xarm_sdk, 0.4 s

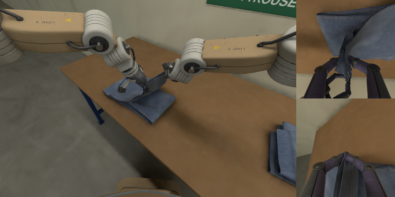R 621 -67 937, 79 8 -61, -46 -58 -67, 0, tips 0 -11 146, 0 5 144. L 500 34 936, 31 -35 -89, 62 78 -9, 2, tips 0 10 143, 0 -8 143. Base. Head 3 49. Camera 105 5 1319, 66 4 -75, 6 -100 0
right.set_servo_cartesian([621.4, -67.1, 937.1, -132.4, -25.0, -63.4])
right.set_gripper_position(0)
right.move_thumb(0.0, -10.8, 145.6)
right.move_index(0.0, 5.3, 144.2)
left.set_servo_cartesian([499.7, 34.3, 936.1, -174.4, 27.2, 144.0])
left.set_gripper_position(11)
left.move_thumb(0.0, 10.4, 143.3)
left.move_index(0.0, -7.8, 143.2)
base.move(0.0, 0.0, 0.0)
head.move(3.3, 48.6)

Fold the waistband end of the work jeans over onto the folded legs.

right.set_servo_cartesian([606.7, -86.8, 898.7, -133.0, -24.3, -62.8])
right.move_thumb(0.0, 5.7, 137.6)
right.move_index(0.0, -14.7, 133.7)
left.set_servo_cartesian([483.9, 15.1, 899.0, -184.5, 28.0, 139.3])
left.set_gripper_position(0)
left.move_thumb(0.0, -16.0, 126.6)
left.move_index(0.0, 29.1, 116.0)
base.move(-0.1, -0.1, 0.0)
